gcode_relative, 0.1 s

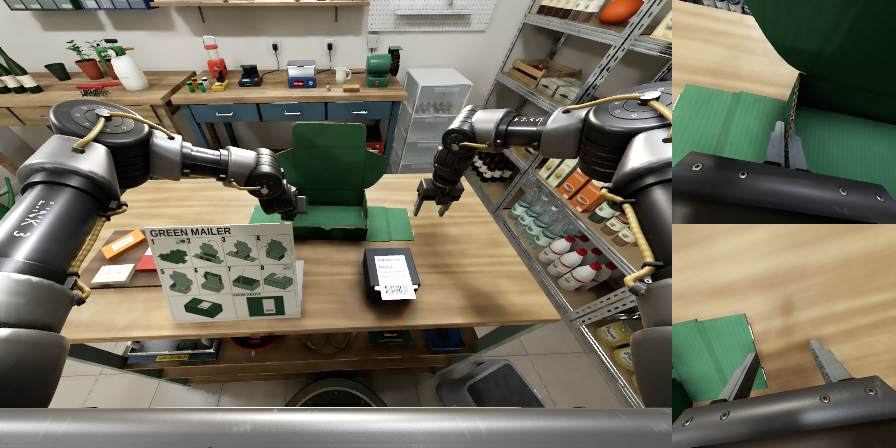R 631 -297 909, 5 0 -100, -1 -100 0, 71. L 658 136 891, 60 -3 -80, -5 -100 0, 2. Base. Head 0 49. Camera 127 0 1420, 66 0 -75, 0 -100 0

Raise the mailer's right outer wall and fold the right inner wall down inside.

T1 G91 G1 X-1.0 Y0.5 Z-7.3
T2 G91 G1 X0.0 Y0.0 Z0.0 A0.0 B0.0 C0.0 S0.0
